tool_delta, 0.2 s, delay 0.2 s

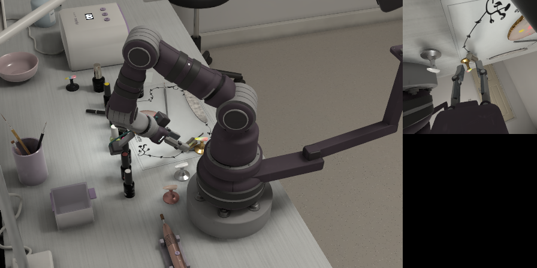R -30 784 901, 52 72 46, -56 -12 82, 26. Camera 831, 2 65 76, 100 -3 0

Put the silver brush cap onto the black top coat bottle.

R502500502485499466500
